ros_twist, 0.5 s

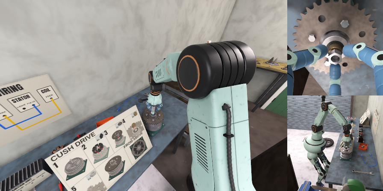R 456 -114 1010, 1 0 -100, 79 -62 1, 26, tips 0 -21 146, 18 11 146, -18 11 147. Base. Camera 49 170 1534, 69 -36 -63, -46 -89 0

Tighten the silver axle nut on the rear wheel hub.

twist: {linear: {x: 0.000, y: 0.000, z: 0.000}, angular: {x: -0.03, y: 0.00, z: 2.17}}
gripper: {position: 0.026}
thumb: {thumb_x: 0.000, thumb_y: 0.000, thumb_z: 0.000}
index: {index_x: 0.000, index_y: 0.000, index_z: 0.000}
middle: {middle_x: 0.000, middle_y: 0.000, middle_z: 0.000}
cmd_vel: {linear: {x: 0.000, y: 0.000}, angular: {z: 0.000}}
